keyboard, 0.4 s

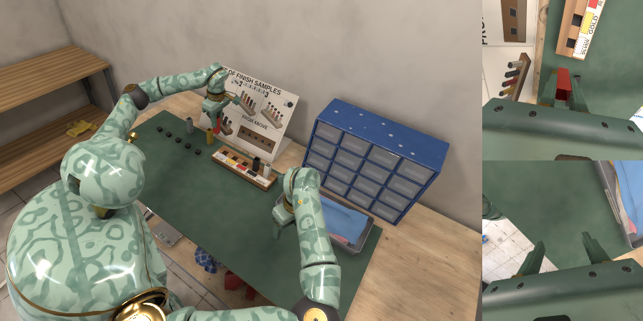R 168 722 426, 0 100 0, 85 1 53, 66. L -65 716 897, 0 100 0, -59 1 -81, 20. Base. Camera 884, 3 72 69, 100 -5 0

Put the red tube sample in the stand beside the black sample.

L> d64 f14 s54 k1 x6
